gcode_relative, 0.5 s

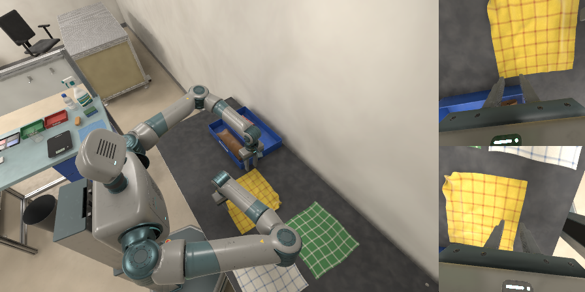R 411 -6 79, 7 2 -100, -98 -18 -7, 42. L 600 161 81, -6 -1 -100, -98 -17 6, 42. Base. Camera 320 -497 1150, 12 63 -77, 93 -35 -13

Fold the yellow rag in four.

T1 G91 G1 X72.5 Y-30.4 Z-19.3 A-0.3 B2.5 C0.1 S44.7
T2 G91 G1 X-56.4 Y-18.3 Z-18.8 A0.5 B-2.4 C0.1 S44.7
